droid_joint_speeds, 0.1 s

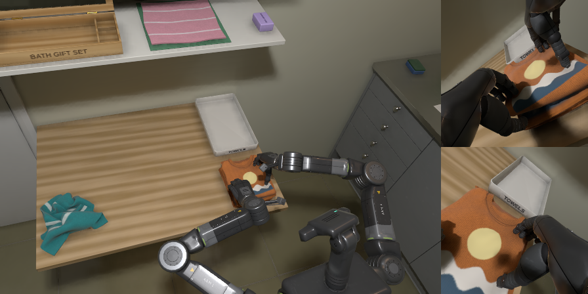R joints 127 24 -90 92 -107 79 -107, 629 -28 73, 0 10 -99, 100 -1 0, 84, tips 15 -3 124, 21 96 126, 4 96 126, -13 97 122, -27 94 107. L joints 115 41 -76 126 50 -89 79, 556 93 73, 29 -7 -96, -95 6 -29, 44, tips 15 -17 125, 21 -76 125, 4 -77 125, -12 -77 122, -27 -79 110. Torso joints 85. Base. Camera -48 537 1244, 56 -30 -77, -36 -93 9

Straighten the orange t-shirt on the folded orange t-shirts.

[-0.01, 0.01, -0.01, 0.01, -0.02, -0.01, 0.01, 0.13, 0.000, 0.000, 0.000, 0.000, 0.000, 0.000, 0.000, 0.000, 0.000, 0.000, 0.000, 0.000, 0.000, 0.000, 0.000, -0.05, 0.02, -0.03, 0.03, -0.06, 0.02, 0.02, 0.54, 0.000, 0.000, 0.000, 0.000, 0.000, 0.000, 0.000, 0.000, 0.000, 0.000, 0.000, 0.000, 0.000, 0.000, 0.000, 0.000, 0.000, 0.000, 0.00]
